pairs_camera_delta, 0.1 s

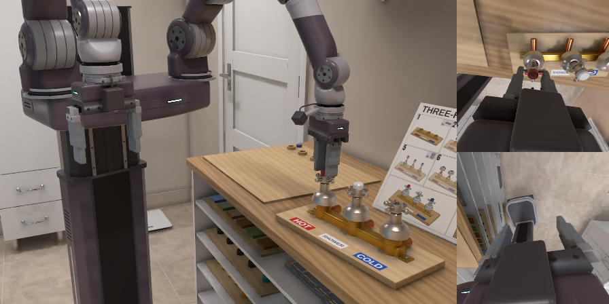R -214 -4 822, 1 96 29, -77 19 -61, 94. L 228 38 1080, 0 96 29, 36 27 -89, 38. Base. Camera 491, -1 -96 -29

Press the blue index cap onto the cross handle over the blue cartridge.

R: position x=+0 y=+0 z=+0 | L: position x=+0 y=-6 z=-1 rotation rx=+0.0 ry=+0.0 rz=+0.0 | base forward=+0 left=+0 turn_left=+0.0
